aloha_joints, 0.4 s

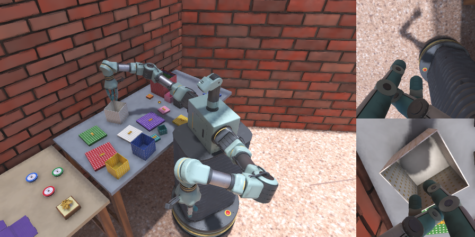R joints 126 67 -117 63 -127 129 57, 452 -601 998, 0 0 -100, 33 94 0, 30, tips 0 34 130, 13 13 155, -15 8 155. L joints 143 64 -117 96 -119 139 -68, 403 421 1086, 0 0 -100, 69 -72 0, 32, tips 0 -34 130, 16 -14 157, -15 -7 155. Torso joints 257. Base. Camera 637 825 1936, -34 -69 -64, -90 44 -1
[2.498, 1.110, -2.046, 1.682, -2.079, 2.434, -1.192, 0.22, 0.000, -0.034, 0.130, 0.016, -0.014, 0.157, -0.015, -0.007, 0.155, 2.204, 1.166, -2.034, 1.094, -2.221, 2.247, 0.991, 0.21, 0.000, 0.034, 0.130, 0.013, 0.013, 0.155, -0.015, 0.008, 0.155, 0.257, 0.000, 0.000, 0.000]

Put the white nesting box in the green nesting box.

[2.498, 1.110, -2.047, 1.682, -2.079, 2.434, -1.193, 0.23, 0.000, -0.033, 0.130, 0.016, -0.014, 0.157, -0.015, -0.008, 0.155, 2.197, 1.106, -2.093, 1.008, -2.135, 2.184, 0.345, 0.21, 0.000, 0.033, 0.130, 0.013, 0.012, 0.155, -0.015, 0.008, 0.155, 0.257, 0.000, 0.000, 0.000]
